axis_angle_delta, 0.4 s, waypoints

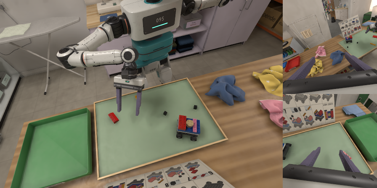R 486 -356 124, 44 -35 -83, -64 -77 -1, 81. L 334 368 409, 76 -34 -55, -48 -87 -13, 128. Base. Camera 815 -379 674, -57 18 -80, 41 91 -9

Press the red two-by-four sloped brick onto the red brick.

right position: -4.6 -5.7 -2.8; rotation: 0.09 0.08 -0.99 26.5
left position: 0.0 0.0 0.0
base: 0.0 0.0 0.0
